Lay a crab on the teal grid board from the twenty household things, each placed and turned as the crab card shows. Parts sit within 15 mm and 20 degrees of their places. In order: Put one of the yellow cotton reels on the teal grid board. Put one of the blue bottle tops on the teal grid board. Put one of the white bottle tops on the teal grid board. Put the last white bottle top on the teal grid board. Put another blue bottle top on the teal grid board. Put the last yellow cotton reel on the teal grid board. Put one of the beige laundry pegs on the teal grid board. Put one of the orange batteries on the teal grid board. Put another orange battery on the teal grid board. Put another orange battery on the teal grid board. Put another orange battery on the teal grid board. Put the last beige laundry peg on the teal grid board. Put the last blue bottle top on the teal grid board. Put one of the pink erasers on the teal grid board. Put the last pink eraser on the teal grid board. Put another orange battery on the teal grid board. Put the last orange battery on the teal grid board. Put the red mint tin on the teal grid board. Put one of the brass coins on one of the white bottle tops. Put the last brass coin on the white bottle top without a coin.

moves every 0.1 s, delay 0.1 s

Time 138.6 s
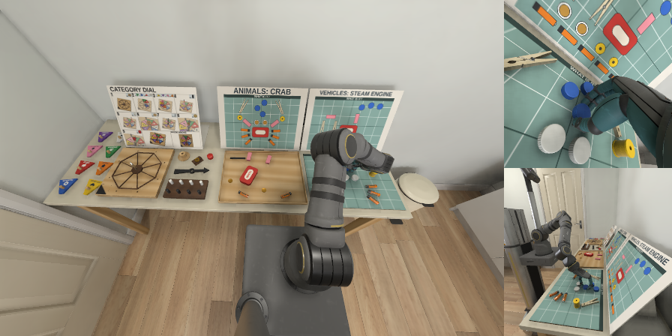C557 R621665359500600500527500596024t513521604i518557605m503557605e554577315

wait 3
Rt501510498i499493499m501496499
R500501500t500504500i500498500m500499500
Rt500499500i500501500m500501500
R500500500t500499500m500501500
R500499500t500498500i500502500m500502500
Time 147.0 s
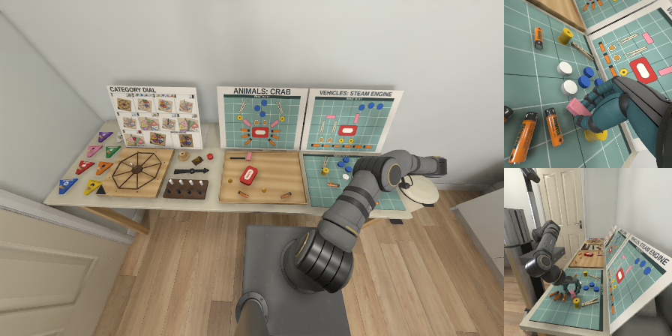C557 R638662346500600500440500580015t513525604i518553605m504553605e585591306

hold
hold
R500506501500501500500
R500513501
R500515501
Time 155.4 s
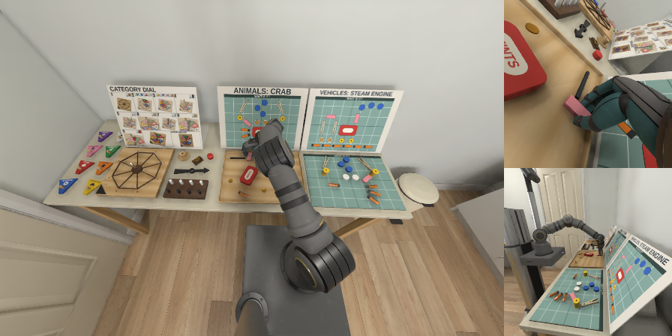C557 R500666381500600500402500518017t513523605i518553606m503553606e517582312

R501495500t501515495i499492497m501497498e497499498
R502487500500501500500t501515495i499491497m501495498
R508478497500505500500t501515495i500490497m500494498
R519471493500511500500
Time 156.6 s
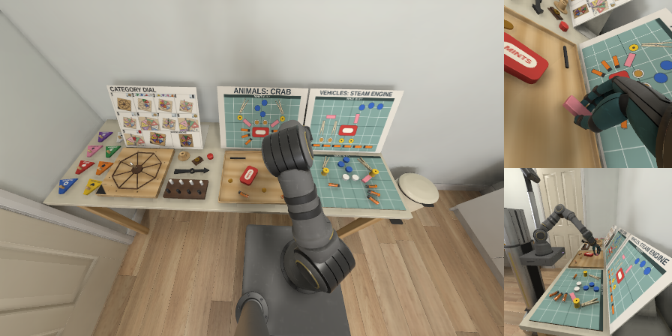C557 R530655371499600500431499572015t513525604i518553605m503553605e521562300

R552499482500531499500
R551499482499531499500
R551500483499531500500
R551500483500531500500e506494495
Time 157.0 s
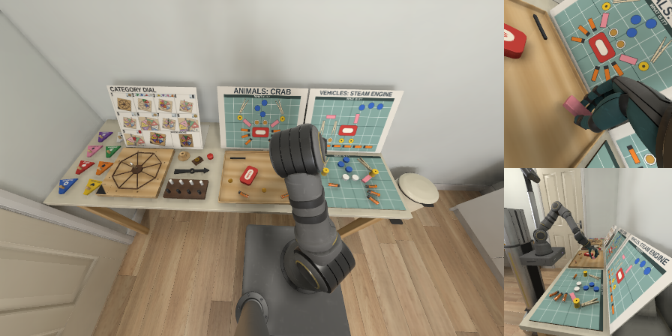C557 R548655365500600500463500593015t513525604i518553605m503553605e524557296

R552500483500531500500e505496497
R551500482500530499500
R552500483500531499500
R551500483500531499500
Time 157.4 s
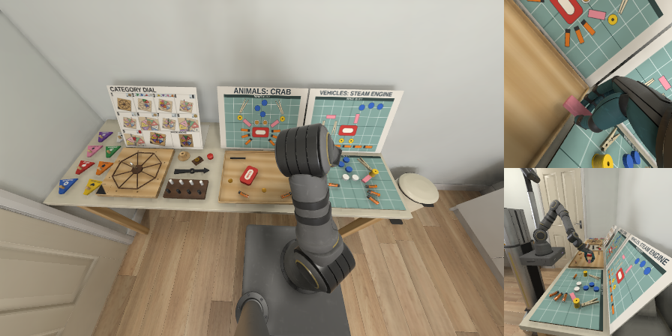C557 R566655359500600500500500600015t513525604i518553605m503553605e526555294

R551499483500531500500e506501504
R551499483500531500500e506503506
R551500483500530500500e507504508
R550502483499530500500e509505510
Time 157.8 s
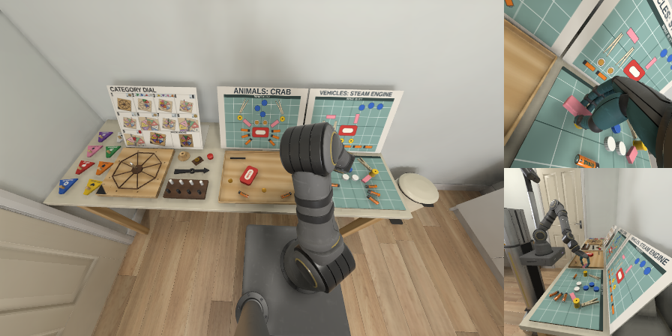C557 R584655353500600500538500593015t513525604i518553605m503553605e529555295

R545504485499527499500t502515495i499491497
R536505489500522499500
R524506492500514499500
R512503496500507500500
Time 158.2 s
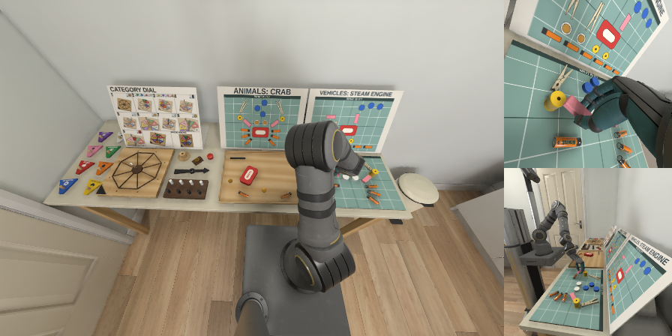C557 R599656347500600500565500576015t513525604i518553605m503553605e532557299

R504501499
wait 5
R500500500
hold
hold
R500508500
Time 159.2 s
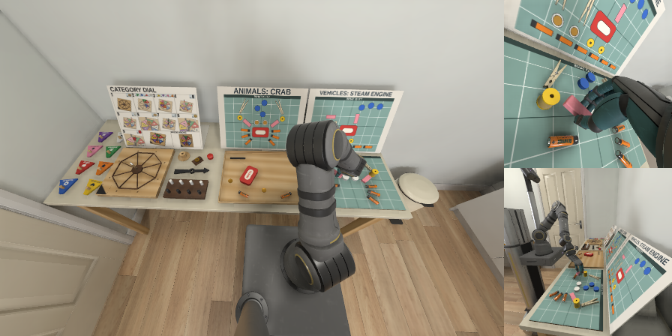C557 R601657347500600500567500574015t513525604i518553605m503553605e533558300

R500516500
R500522501
R501521501
R500517500
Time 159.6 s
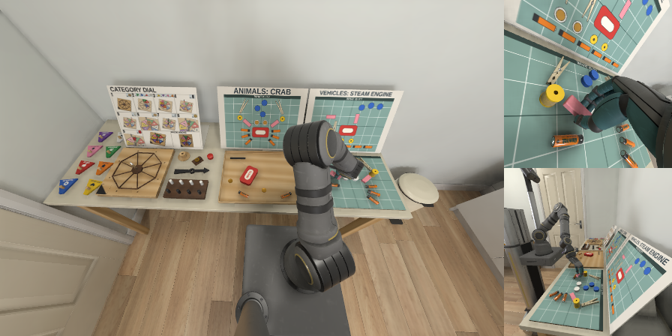C557 R601661347500600500567500574015t513525604i518553605m503553605e532562304

R500512500
R500507500
Re496506503
hold
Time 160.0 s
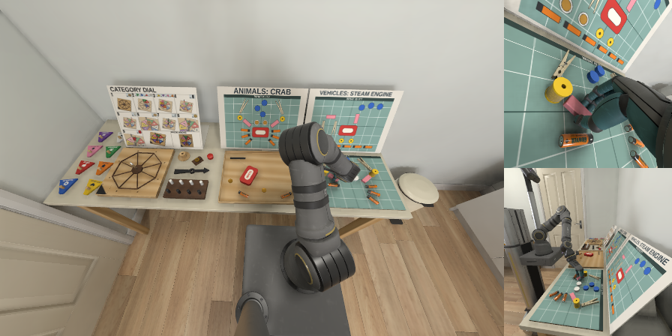C557 R601666347500600500567500574015t513525604i518553605m503553605e531566308

hold
hold
hold
Re510491496
Re520483491
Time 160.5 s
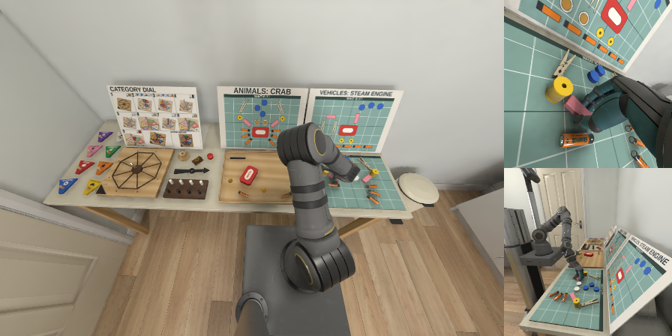C557 R601666347500600500567500574015t513525604i518553605m503553605e530567308

Re527479488
Rm500495498e526481487
Rt501507498i500496499m500498499e520487490
Rt500499500i500501500m500501500
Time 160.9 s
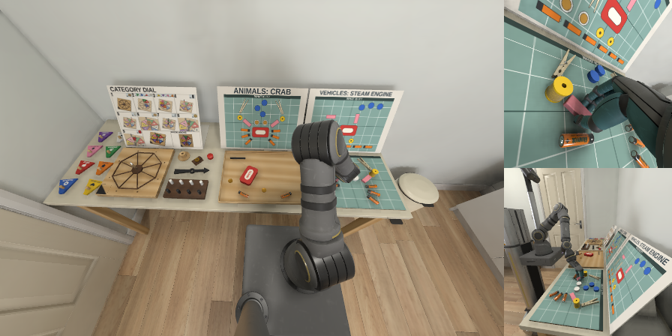C557 R601666347500600500567500574015t513525604i518553605m503553605e538561305

hold
Rt500499500i500502500m500502500
R500499500t500498500i500502500m500502500
R500498500t500497500i500503500m500503500
R500493500t500495500i500505500m500505500
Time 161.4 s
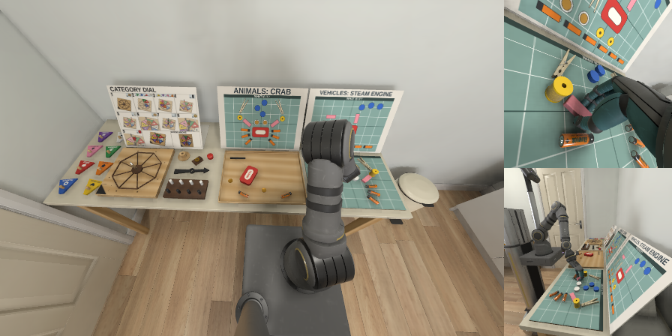C557 R601666347500600500567500574020t513523604i518555605m503555605e541559303

R500485500
R494474501
R486465503500499500500
R472463505500498500500
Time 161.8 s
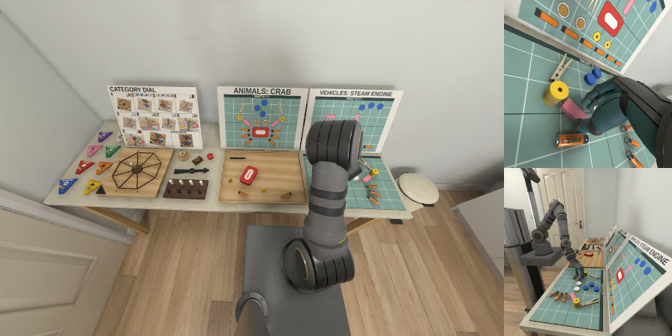C557 R601662347500600500567500574029t513519604i518560605m503560605e542555299

R458468507500497500500
R445479508500497500500t499500500
R438491508500496500500
R436498506499496500500
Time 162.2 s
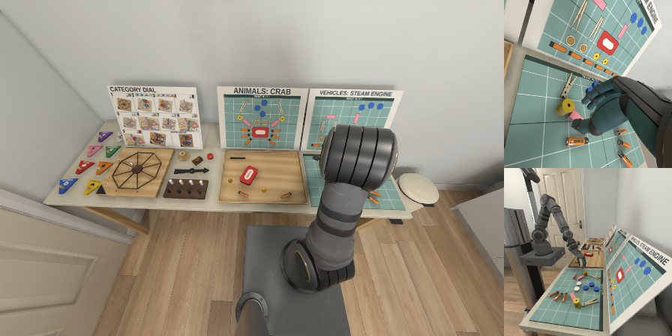C557 R587650349500600500565500576029t513518604i518560605m503560605e540546284

R435500503499496500500
R435500500500496500500
R435500497500495500500
R436501493500495500500
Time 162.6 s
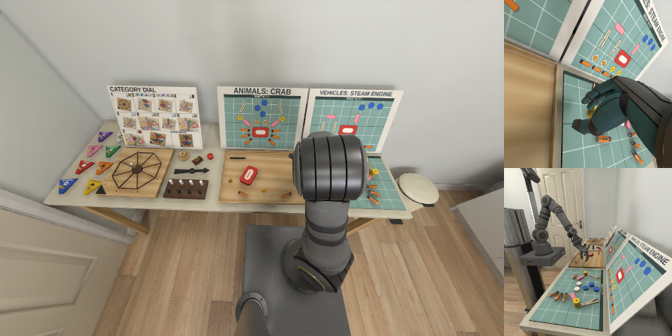C557 R565649351500600500562500579029t512518604i518560605m503560605e528546279

R436500489500496501500
R437500485500496501500
R438500482500496501500
R439500479499496500500e496497479
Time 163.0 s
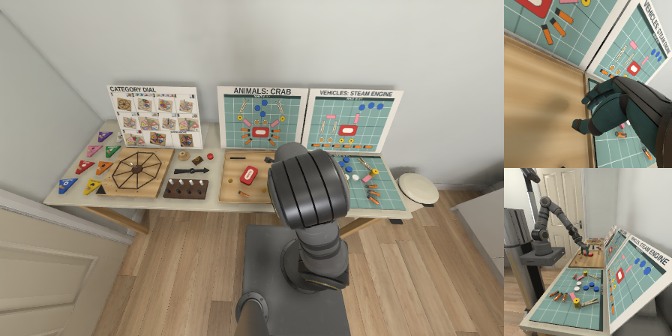C557 R542649347500600501557499582029t512518604i518560605m503560605e520546270

R440500477499496500500
R441500474499496500500
R442500473500496501500
R444501472500496501500
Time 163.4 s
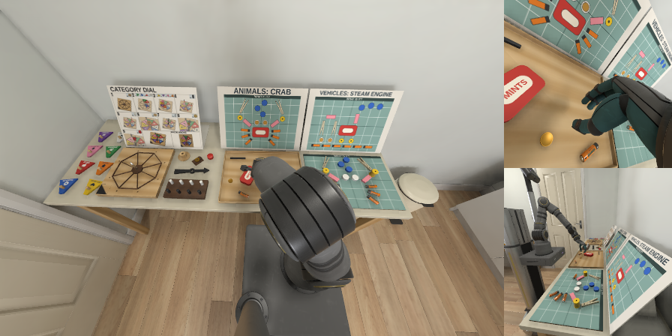C557 R520650339501600500553500585029t512518604i518560605m503560605e518546263

R445504472500496500500
R453508474499497500500
R464511480
R479510488499499501500
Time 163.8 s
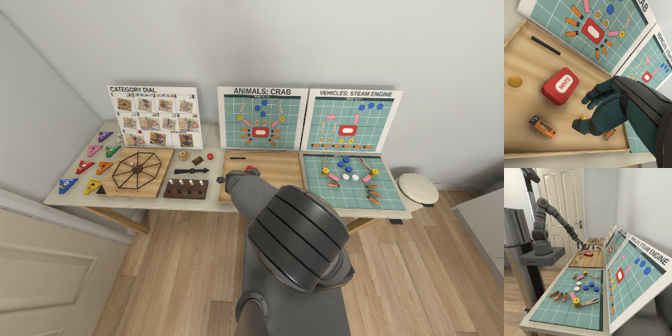C557 R500651329501600501550499587029t512518604i518560605m503560605e515547258

R491507495
hold
hold
hold
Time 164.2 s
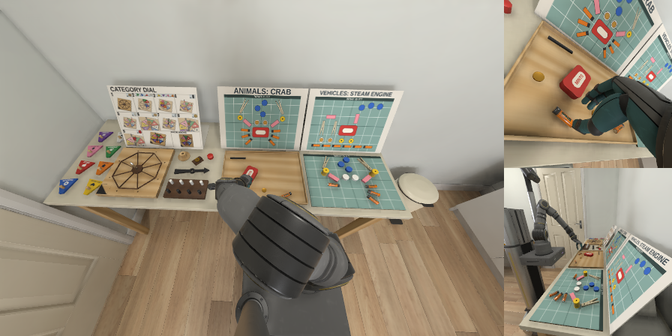C557 R495654326500600500549500587029t512518604i518560605m503560605e511549256

hold
hold
R501499501
hold
hold
R501499501
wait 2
R501501501i500499500m500499500
R501510500t500502500i500498500
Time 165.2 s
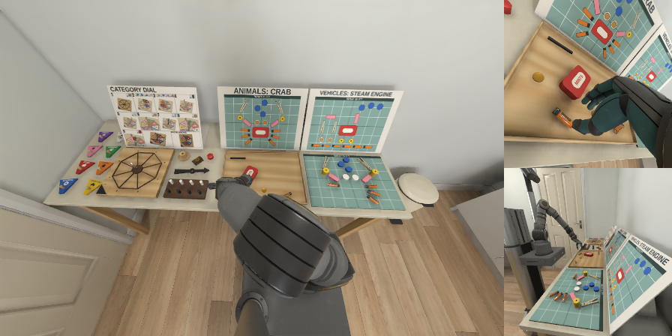C557 R495654326500600500549500587029t512518604i518560605m503560605e511549257

R501521500500499500500t501507499i499495499m500498499
R501529500t500502500i500499500m500499500
R501530501t501506499i500496499m500497499
R501524501t500499500i500501500m500499500
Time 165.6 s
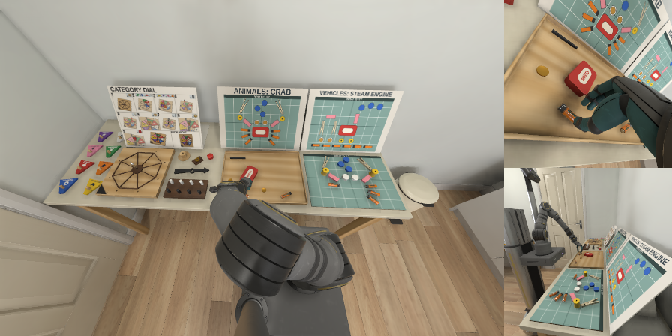C557 R495661326500600500548500588023t513522604i518557605m503559605e506552257

R501517500
R502509500
hold
hold
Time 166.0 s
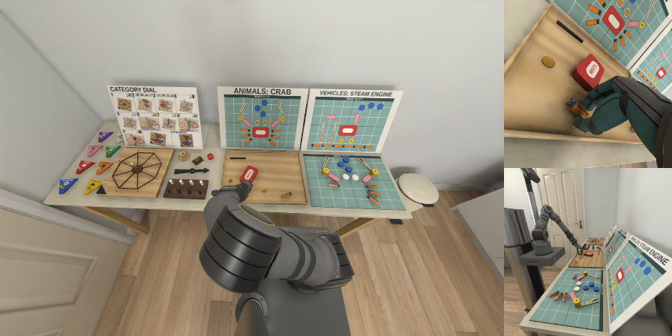C557 R495667326500600500548500588023t513522604i518557605m503558605e500557257

hold
Rt500501500i500499500m500498500
Rt500503500i500497500m500496500
hold
Rt500503500i500496500m500496500
Rt500503500i500496500m500496500
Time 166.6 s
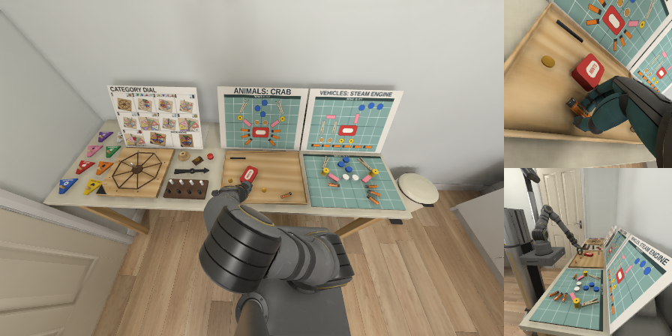C557 R495667326500600500548500588019t513523604i518555605m503554605e500557257

Rm500496500
Rt500503500i500496500m500496500
Ri500496500m500496500
Rt500498500m500501500
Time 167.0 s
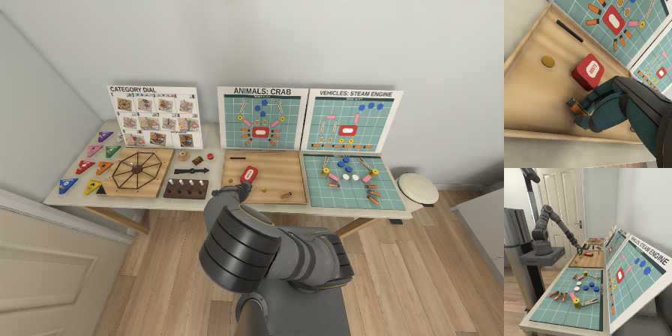C557 R495667326500600500548500588013t513526604i518551605m503551605e500557257

Rt500501500i500499500m500499500
R501498501t500508498i500497499m500498499
R501491501500501500500t501514496i500494497m500496498
R504482501500503500500t501515495i500492497m500495498
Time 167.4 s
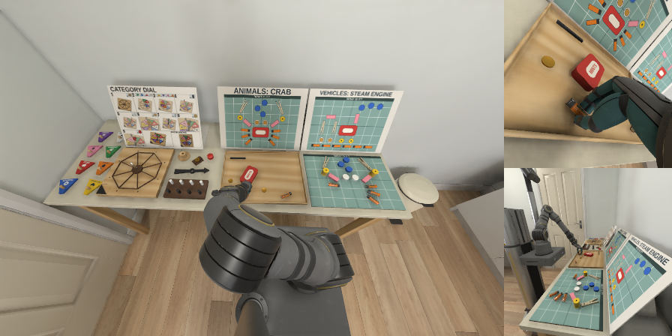C557 R495667326500600500548500588012t513526604i518550605m503550605e500557257

R514474501500509500500
R526471501500517500500i499492497m501495498
R537476501500524500500
R544484501500529500500t501513496
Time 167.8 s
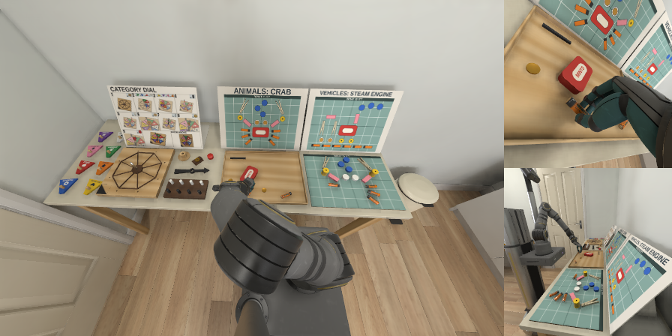C557 R499659326500600500556500583009t513528604i518549605m503549605e506552257

R547492502500531500500
R548496502500532500500
R548499502500532499500
R548500502500531499500
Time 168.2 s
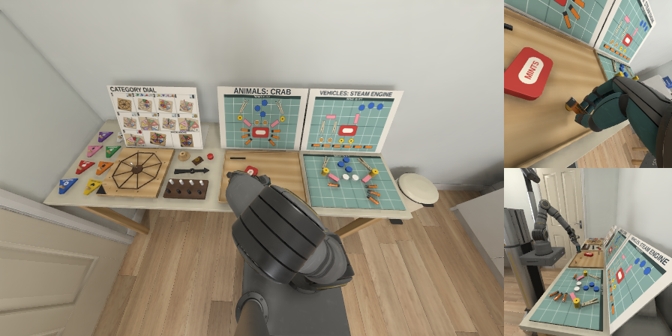C557 R514655327499600500582500557009t513528604i517549605m504549605e511549260

R548500502500531499500
R548500502500531500500
R548499502500532500500
R547499502500532500500
